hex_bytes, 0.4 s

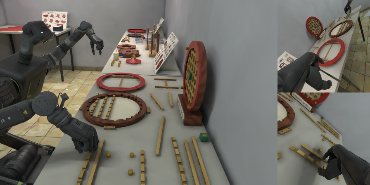R -167 504 586, 5 100 -1, 100 -5 -5, 17, tips 15 24 125, 15 69 125, 7 43 74, -10 40 66, -22 39 59. L -294 393 1513, 13 98 -12, -73 17 66, 41, tips 15 -8 124, 15 -85 126, 6 -44 74, -10 -40 66, -21 -39 60. Base. Camera 547, 1 42 91, 100 -4 0

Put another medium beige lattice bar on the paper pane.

8157EC9097FC80D801F0E80285480081279A80C80080080080080080080080080080080080080080080093A800800800800800800800800800800800800800800800800800800
